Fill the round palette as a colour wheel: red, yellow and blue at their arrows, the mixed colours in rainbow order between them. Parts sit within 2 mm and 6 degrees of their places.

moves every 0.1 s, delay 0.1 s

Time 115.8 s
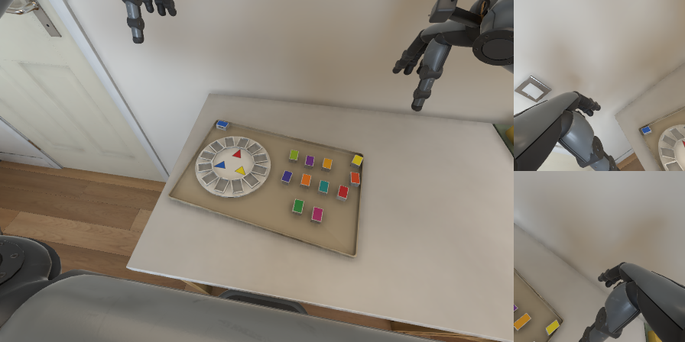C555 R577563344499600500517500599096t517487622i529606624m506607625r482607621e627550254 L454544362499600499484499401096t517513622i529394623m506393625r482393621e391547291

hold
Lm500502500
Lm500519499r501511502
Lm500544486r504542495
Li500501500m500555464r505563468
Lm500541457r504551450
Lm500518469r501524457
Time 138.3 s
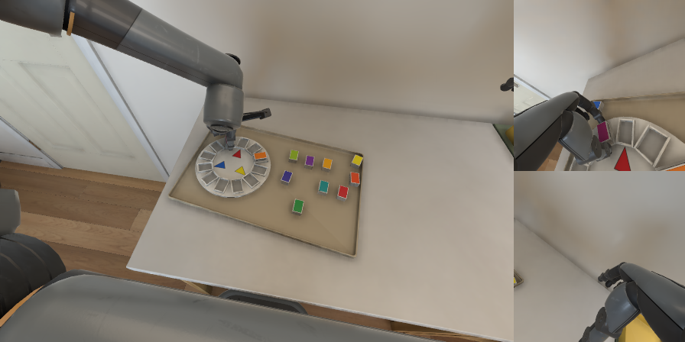C555 R625563329499600500517500599096t517487622i529606623m506607625r482607621e631551222 L479618356500600500538500407022t516480624i526428625m506456567r487458559e429510308

Lt500503500m500500506r500501505
Lt501500500m500500505r500501505
L500498500m500500504
L500491500t500499500r500501502
L501483499
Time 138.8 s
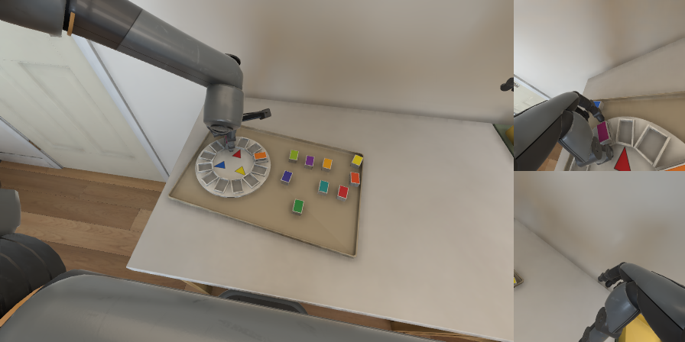C555 R625563329499600500517500599096t517487622i529606623m506607625r482607621e631551222 L479618356500600500538500408027t517484624i526424625m506456574r487459566e428509308

L509482496500502500500
L519485493500505500500
L533491489499509500500
L546495486500511500500e527496506
L553498484500513500500e535496507
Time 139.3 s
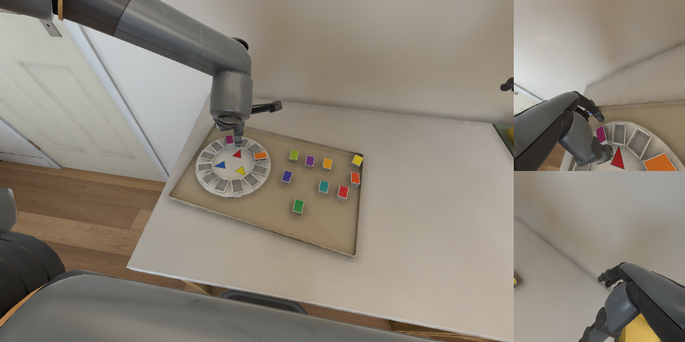C555 R625563329499600500517500599096t517487622i529606623m506607625r482607621e631551222 L490610353500600500529500404027t517483624i526424625m506456574r487460566e434506308

L556499482500514500500e536499507
L557500482500514500500
L556501482500514500500
L553504483500514500500
L549506484500512499500
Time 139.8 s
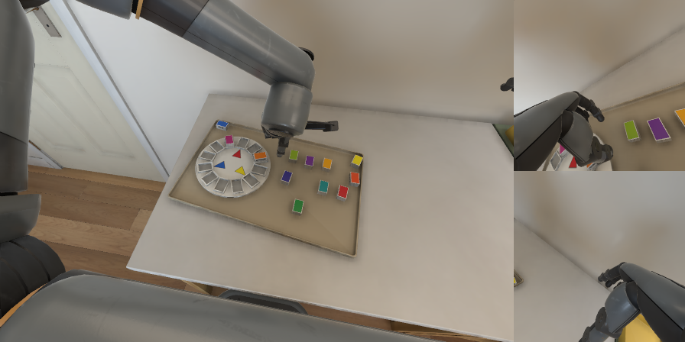C555 R625563329499600500517500599096t517487622i529606623m506607625r482607621e631551222 L521610344499600500503500400027t517483624i526424625m506456574r487460566e454508311

L538508488500509499500
L525508492500507499500
L512505496
hold
hold
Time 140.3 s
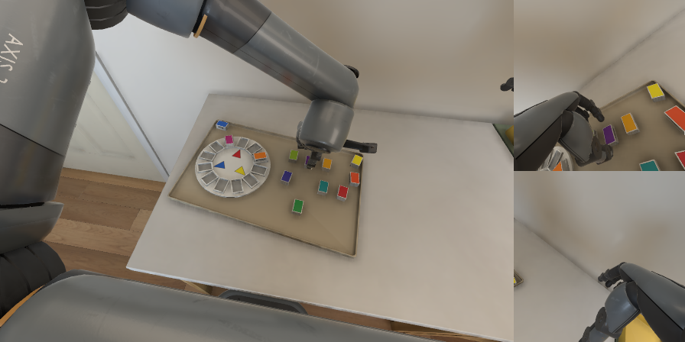C555 R625563329499600500517500599096t517487622i529606623m506607625r482607621e630551222 L536614339500600500490500401027t517483624i526424625m506456574r487460566e463512312

L499500500500500500500
L499501500
L499505502
L499510503
L499512502
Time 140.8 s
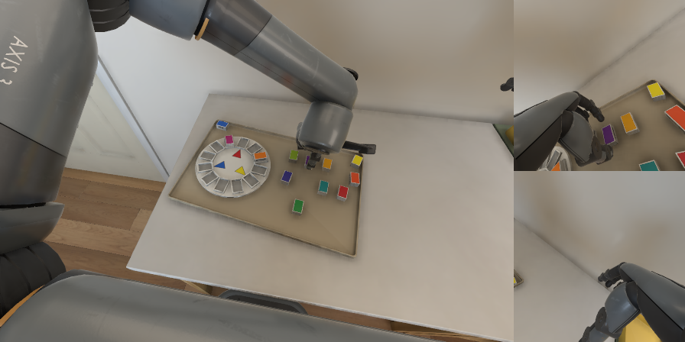C555 R625563329499600500517500599096t517487622i529606623m506607625r482607621e631551222 L535616340500600500490500401027t517483624i526424625m506456574r487460566e463513313

L500511500499500500500
L500508500
L499506500t500497500i500503500
L499504500t500494500i499505500
Li499505500
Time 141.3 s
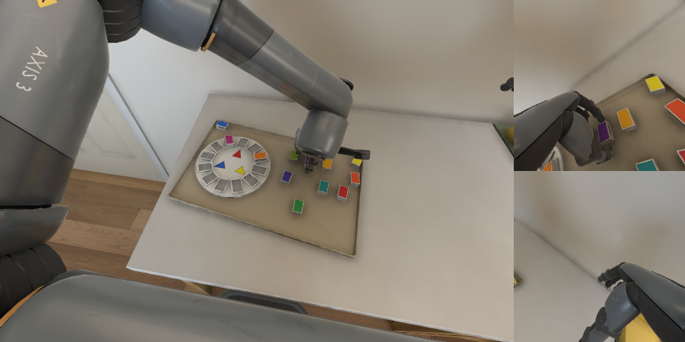C555 R625563329499600500517500599096t517487622i529606623m506607625r482607621e631551222 L535620340500600499490499401023t517481624i526427625m506456574r487460566e464515314

Lt500495500i499505500
Lt500495500i499505500
Lt500498500i500503500
Lt501496499i500504499
Lt501495498i500505498m500500497r500500497
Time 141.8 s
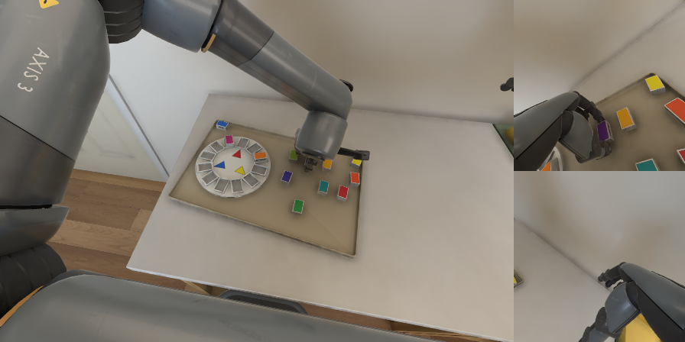C555 R625563329499600500517500599096t517487622i529606623m506607625r482607621e631551222 L535620340500600499490499401018t516477624i526431625m506456574r487460566e464515314

L500498500t501493498i499507498
L500492500t501493499m500500497r500500497
L499485500500499500500m500500497r500500497
L491481501500496500500m500500497
L482481503500492500500e487484494
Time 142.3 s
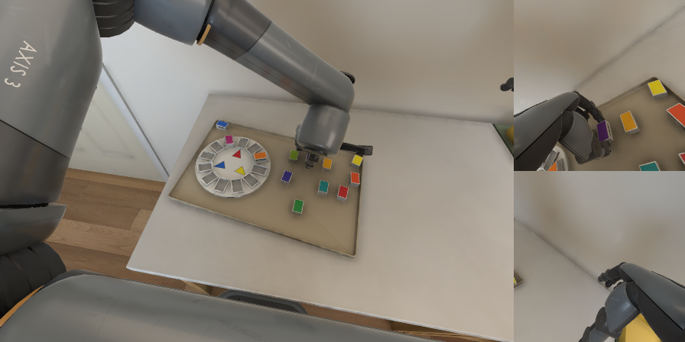C555 R625563329499600500517500599096t517487622i529606623m506607625r482607621e630551222 L534615340500600499493499400017t516477624i526431625m506456570r487460562e461512313

L469486506500487500500m500500497r500499498
L457493508500482500500
L450497510500478500500
L447499511500476500500
L446500510500476500500
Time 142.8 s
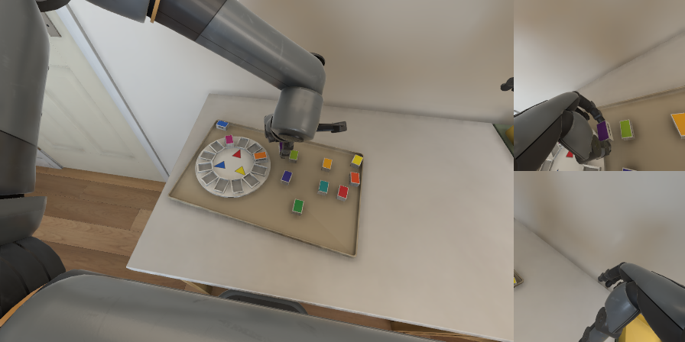C555 R625563329499600500517500599096t517487622i529606623m506607625r482607621e631551222 L511611344500600500527499404017t516476624i526431625m506456567r487459560e449507311

L446500510500476501500
L446500511500476501500e476497495
L447501511500477500500e476498494
L449502510500478500500
L453503509499479501500
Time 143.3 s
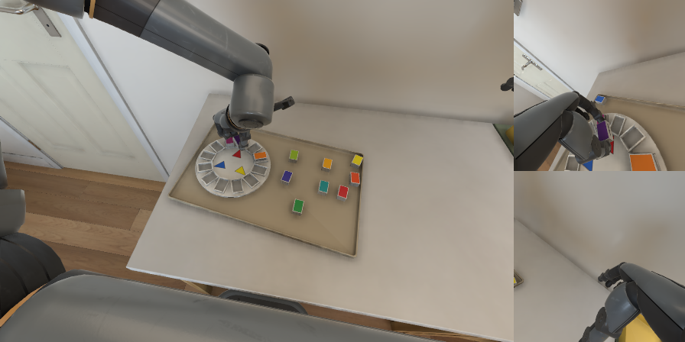C555 R625563329499600500517500599096t517487622i529606623m506607625r482607621e631551222 L482611350501600500566500425017t516476624i526431625m506456567r487459560e434506308

L464504508500484501500
L477505505500490501500
L488508502500495501500
L497509501
L500505500500500500500
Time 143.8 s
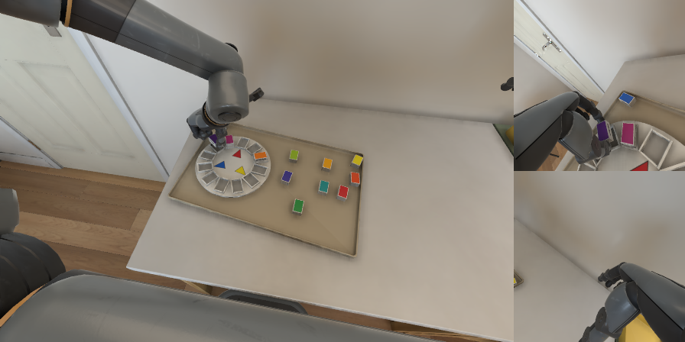C555 R625562329499600500517500599096t517487622i529606623m506607625r482607621e631551222 L470615352499600500578500438017t516476624i526431625m506456567r487459560e430509308

L500501500
L500500500
hold
hold
L501501499500499500500
L502503497500498500500
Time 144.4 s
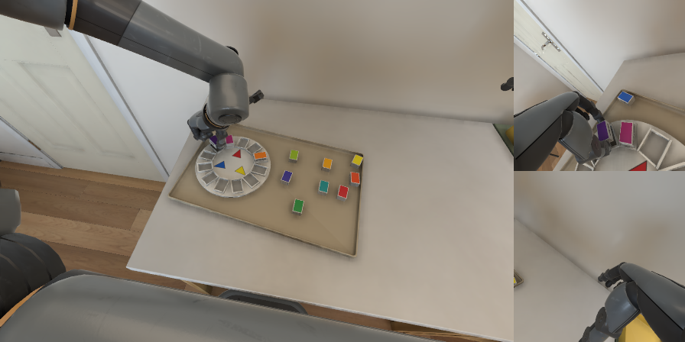C555 R625562329499600500517500599096t517487622i529606623m506607625r482607621e631551222 L470615352500600500578500438017t516476624i526431625m506456567r487459560e430509308

L501505498
L500506499
L500506500
L500505500t501495499i500505499
Lt500498500i500502500
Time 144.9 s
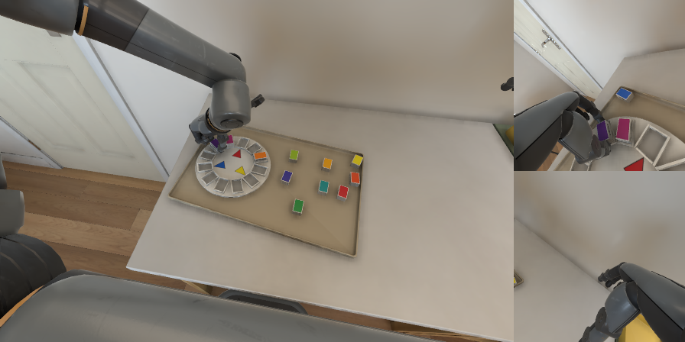C555 R625562329499600500517500599096t517487622i529606623m506607625r482607621e631551222 L471618351500600500579500439017t516476624i526431625m506456567r487459560e431510310

Lt500501500i500499500
Lt500501500i500499500
Lt500502500i500498500
Lt500502500i500497500
Lt501506500i501494500m500500501r500500501
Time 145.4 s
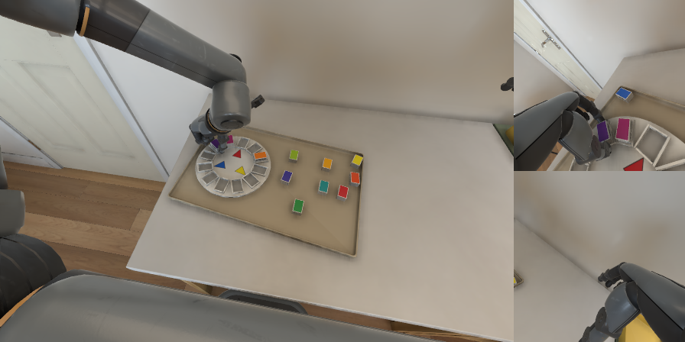C555 R625562329499600500517500599096t517487622i529606623m506607625r482607621e631551222 L471618351500600500579500439020t516479624i526429625m506456567r487459560e431510310

Lt501506500i501494500m500500504r500501504
Lt501504500i500496500m500500506r500501505
Lt500501500i500499500m500500506r500500505
L500498500t500499500i500501500r500500503
L500491500m500500502r500500502
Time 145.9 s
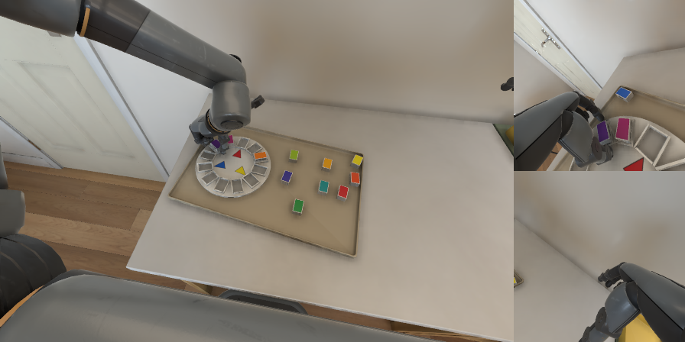C555 R625562329499600500517500599096t517487622i529606623m506607625r482607621e631551222 L471618351500600500579500439027t517484624i526424625m506456574r487460566e431510310

L501484499m500500501
L508482498500503500500m500500501
L518485496500507500500
L532490494500513500500e516492500
L543495492500518500500
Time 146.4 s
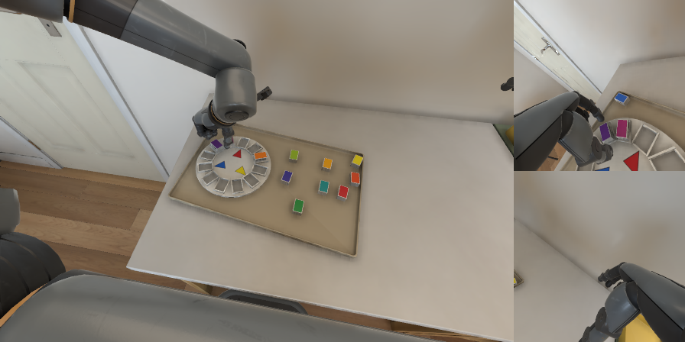C555 R625562329499600500517500599096t517487622i529606623m506607625r482607621e631551222 L479610350500600500572500431026t517483624i526424625m506456575r487460566e433506308

L550498490500520500500
L553499489500521500500
L553500489500522500500
L553500489500522500500
L554500489500522500500e530502502
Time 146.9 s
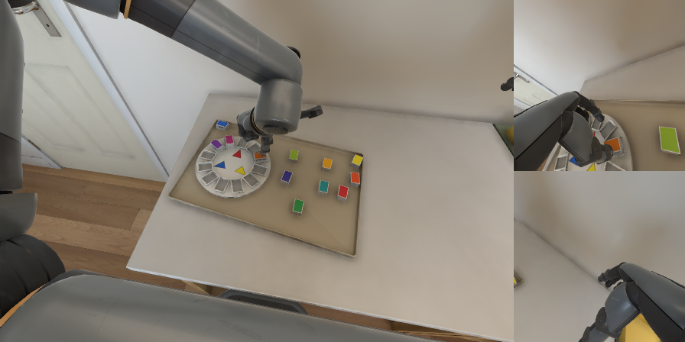C555 R625562329499600500517500599096t517487622i529606623m506607625r482607621e631551222 L507610344499600499539500408026t517483624i526424625m506456575r487460566e448507311

L554500490500521499500e530502501
L553499490500521499500
L553500489501522499500
L550503490501521499500
L545507491500519500500
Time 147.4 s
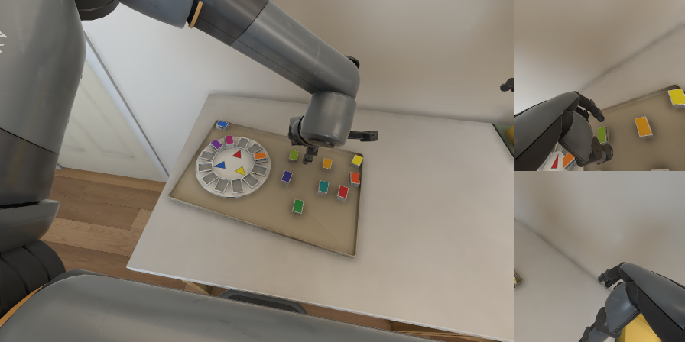C555 R625563329499600500517500599096t517487622i529606623m506607625r482607621e631551222 L536611339499600500499500400026t517483624i526424625m506456575r487460566e464510311

L535509493500514500500
L524508496500510499500
L511505499
hold
hold
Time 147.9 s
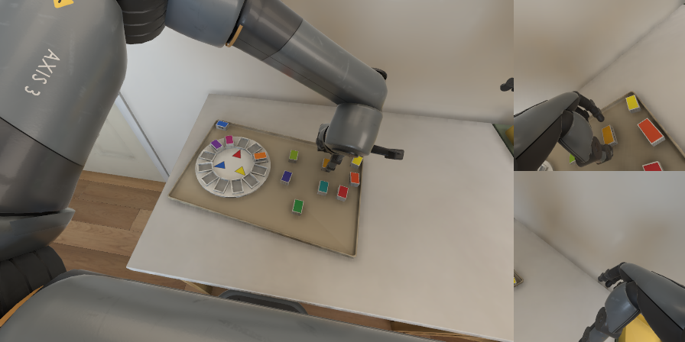C555 R625563329499600500517500599096t517487622i529606623m506607625r482607621e631551222 L548614337499600500483500401026t517483624i526424625m506456575r487460566e471515312

hold
hold
L500500500
L499503501
L498507502
L498511502
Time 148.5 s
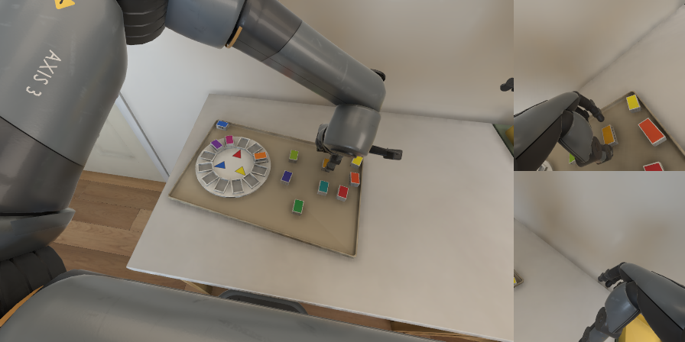C555 R625563329499600500517500599096t517487622i529606623m506607625r482607621e631551222 L547615338500600500484500401026t517483624i526424625m506456575r487460566e471515312

L500511501
L500510500499500500500
L500508499
L500505500t500495500i500505500
hold
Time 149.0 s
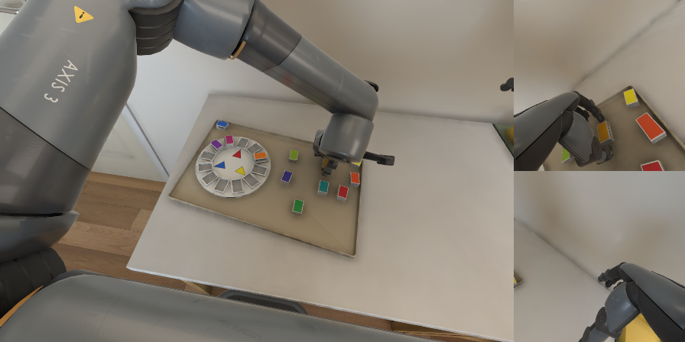C555 R625563329499600500517500599096t517487622i529606623m506607625r482607621e631551222 L547620338499600499484499401025t517482624i526425625m506456575r487460566e472518313

Lt500495500
Lt500496500i500504500
Lt500496500i500504500
Lt500499500i500502500
Lt501497499i500503499m500500499
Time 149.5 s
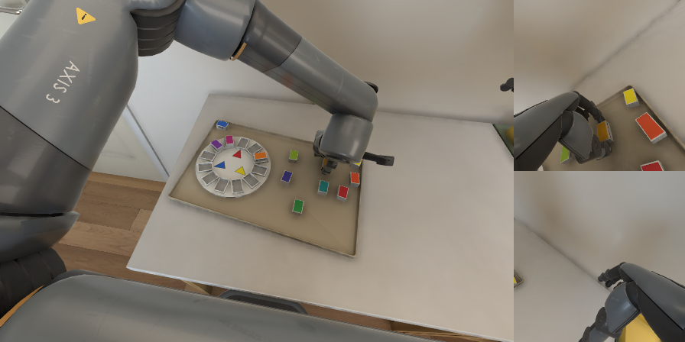C555 R625563329499600500517500599096t517487622i529606623m506607625r482607621e631551222 L547620338500600499484499401018t517478624i526430625m506456575r487460566e472518313

Lt501495499i500504499m500500497r500500497
L500496500t501493499i500505499
L500488499t500494499m500500497r500500497
L496482499500497500500m500500497r500500497
L491481498500491500500i500506499m500500497r500500497
L483484497500483500500m500500497r500499498
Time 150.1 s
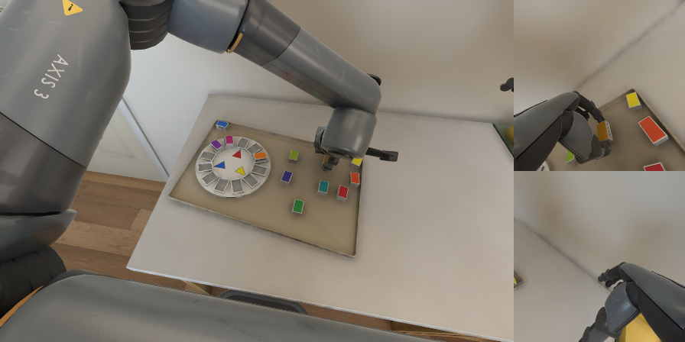C555 R625563329499600500517500599096t517487622i529606623m506607625r482607621e631551222 L546615338500600499487499401016t516476623i526430625m506456570r487460562e470514312

L474490496500474500500
L467495496500468500500e500492496
L463498496500464500500t502495499m500500499r500499499e500495497
L462500495499462500500e498499500
L462501495499462500500
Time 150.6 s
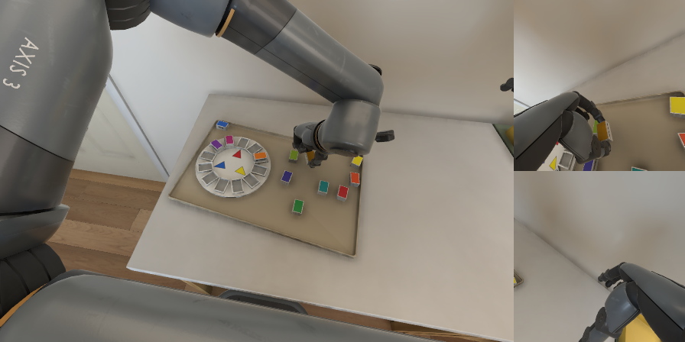C555 R625563329499600500517500599096t517487622i529606623m506607625r482607621e630551222 L530611335501600500541500409017t516476623i526431625m506456567r487458560e468511311

L462501496499462501500
L461501496499461501500
L462502496500462501500
L465504496500465500500
L471505496499470500500
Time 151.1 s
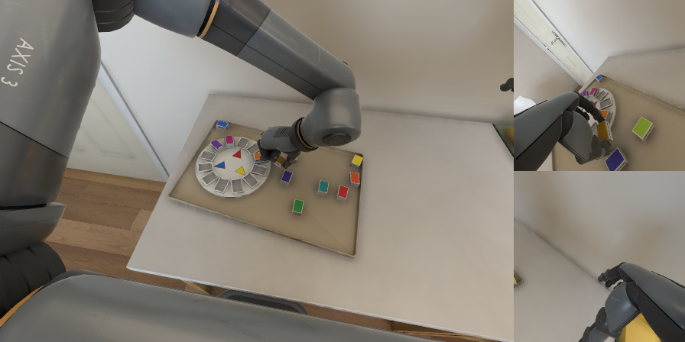C555 R625563329499600500517500599096t517487622i529606623m506607625r482607621e631551222 L510611333500600500591500458017t517476623i526431625m506456567r487458560e461513313

L478505497499478501500
L487506499500487501500
L495508500500495500500
L499508499
hold
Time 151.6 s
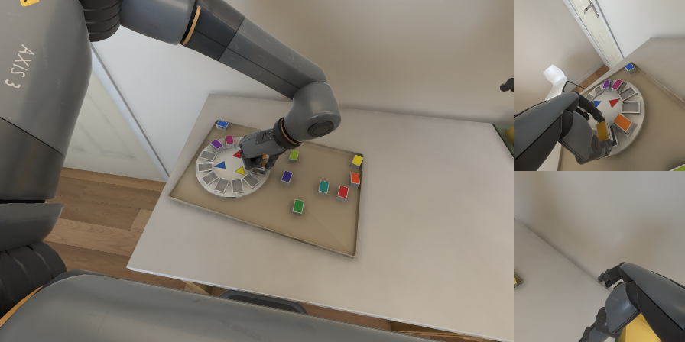C555 R625563329499600500517500599096t517487622i529606623m506607625r482607621e631551222 L502615331500600500599500485017t517476623i526431625m506456567r487458560e458516315

hold
hold
L500501500500499500500
L501502500
L500504500500499500500
